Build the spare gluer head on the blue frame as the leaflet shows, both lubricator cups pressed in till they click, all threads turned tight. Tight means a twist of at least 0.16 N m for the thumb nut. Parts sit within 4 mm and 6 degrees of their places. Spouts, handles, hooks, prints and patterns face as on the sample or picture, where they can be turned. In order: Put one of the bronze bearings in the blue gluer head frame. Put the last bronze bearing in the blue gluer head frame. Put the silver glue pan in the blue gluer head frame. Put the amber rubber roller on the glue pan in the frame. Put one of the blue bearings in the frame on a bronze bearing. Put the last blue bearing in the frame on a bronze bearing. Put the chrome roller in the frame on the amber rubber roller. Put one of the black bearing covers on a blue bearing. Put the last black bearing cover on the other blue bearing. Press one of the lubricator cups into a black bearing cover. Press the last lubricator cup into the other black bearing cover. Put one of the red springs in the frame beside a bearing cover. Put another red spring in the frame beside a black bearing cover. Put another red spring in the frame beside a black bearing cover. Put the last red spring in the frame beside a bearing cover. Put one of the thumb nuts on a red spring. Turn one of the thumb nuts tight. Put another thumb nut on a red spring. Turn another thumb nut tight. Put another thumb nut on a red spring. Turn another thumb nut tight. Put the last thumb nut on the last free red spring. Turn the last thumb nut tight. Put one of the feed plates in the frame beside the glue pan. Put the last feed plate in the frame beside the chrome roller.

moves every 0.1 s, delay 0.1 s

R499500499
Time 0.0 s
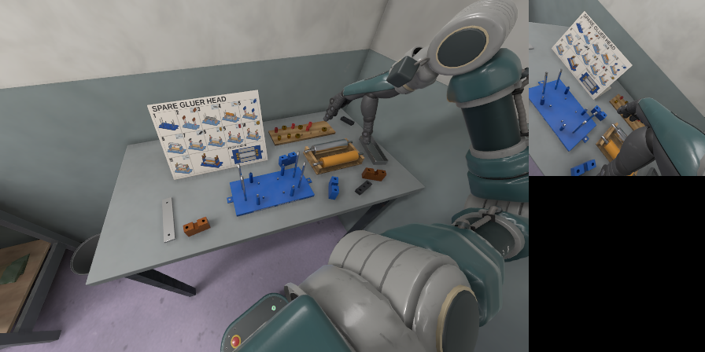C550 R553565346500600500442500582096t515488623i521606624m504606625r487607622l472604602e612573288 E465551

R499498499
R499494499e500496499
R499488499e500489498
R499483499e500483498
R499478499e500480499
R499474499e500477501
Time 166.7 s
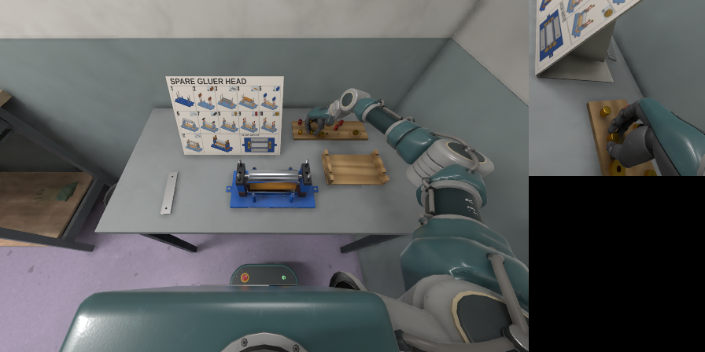C559 R554642394500600500428500570010t515533624i524558625m507559625r490540563l479539557e594576302 E500560

Rr500500497
Rr500500497l500500498
hold
R499498498r500501497l500500498
R499494498e501495501
R499488498
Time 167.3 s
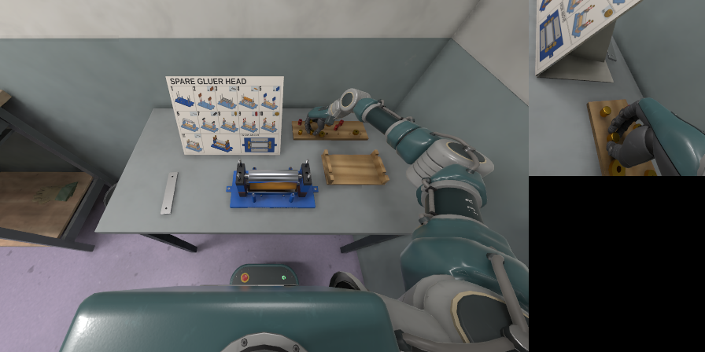C559 R554642394500600500428500570010t515533624i524558625m507559625r490540559l479540553e594576302 E500560

R495478496r499501499l500501499
R490471491
R481467482500499500500
R473468474r500501499l500501499
R466472469500498500500t501511497m499494497
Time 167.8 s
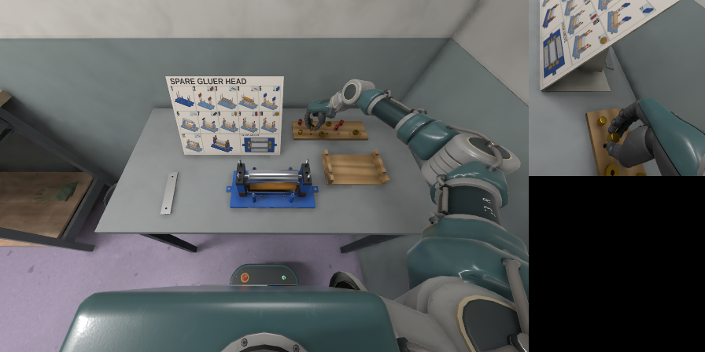C559 R550631390500600500428500569010t515533624i524558625m507559625r490541557l478541552e599570300 E500560

R464476466t502512496i499494498m499493497r500501499e512487491
R462480464500498501500t502514496i498493498r500501499e509488494
R462480464500498501500m500493497
R462481464500498500500
R462481465500498500500i499492497
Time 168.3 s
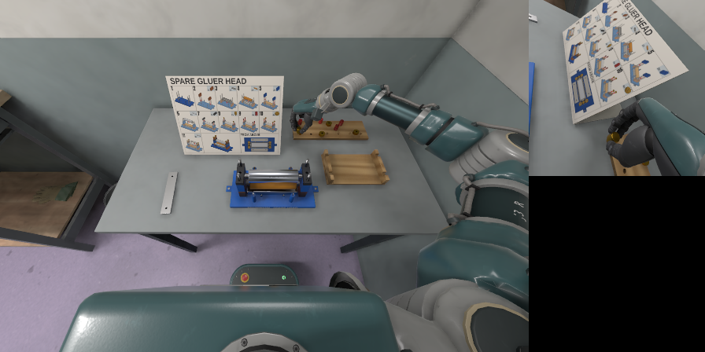C559 R532618373499600500426499567010t516534624i523558625m506558625r490543556l478542551e605563296 E500560

R461482464
R461482464500498500500
R461482464
R462482464500498501500e492493509
R462481464e488493512
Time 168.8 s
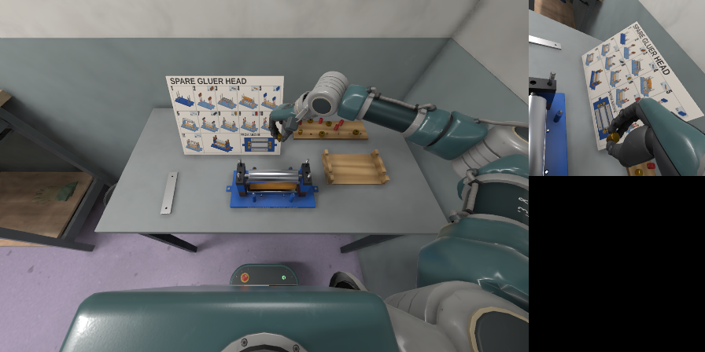C559 R513609354500600501424499565009t516533624i524557625m506558625r490543556l478542551e604561298 E500560

R462482464500498500500e484494515
R461483464e482495517
R461484465500498500500e477494519
R463492465t500513496i498494498m500494498e475497519
R466501468500498501500t500514495m500493497e477502516
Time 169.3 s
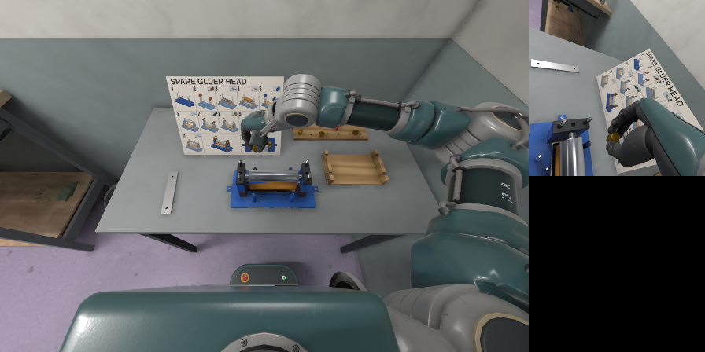C559 R494601336499600501422499563009t516533624i524557625m506558625r490543556l478542551e595557306 E500560

R476515477t500513496m499494497
R487524487t501509497i499495498m499495498
R495526494
R498519498
R499510499
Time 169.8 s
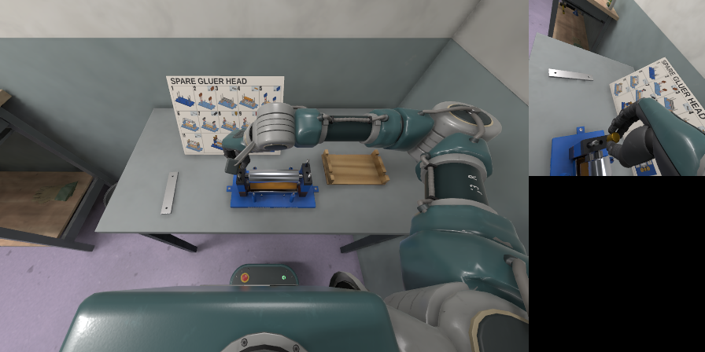C559 R484609326498600501421498561010t515533624i523558625m506558625r490543556l478542551e587563311 E500560

R498503499
hold
R499500499
hold
R499501499
R498502498
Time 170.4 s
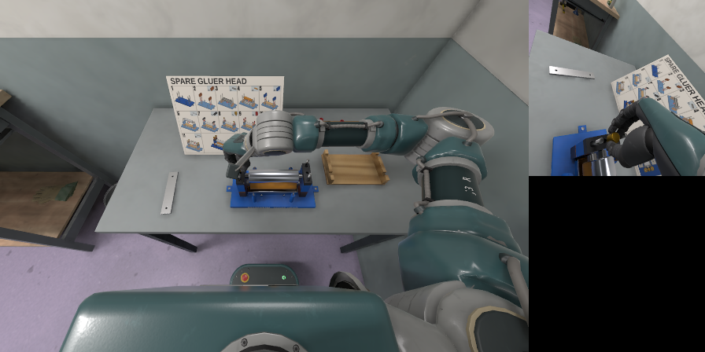C559 R484611326498600501421498561010t515533624i523558625m506558625r490543556l478542551e587564311 E500560

R498505498501500499500
R498507499
R499507499
R499506499
hold
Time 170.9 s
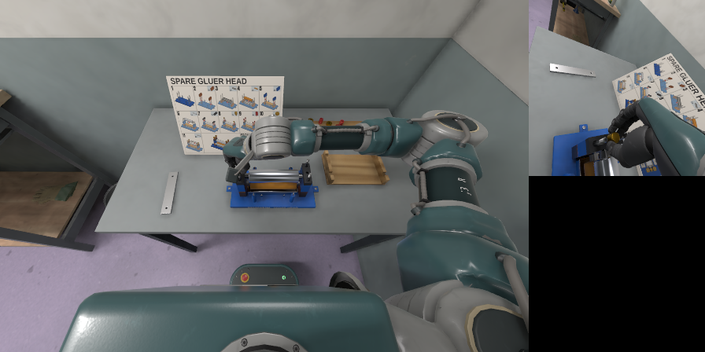C559 R483614326499600502421498561010t515533624i523558625m506558625r490543556l478542551e586566311 E500560

Rt500510497
hold
hold
R499501499t501516495i499492497m500493496r500500501
R499502499t502522492i498489496m500489495
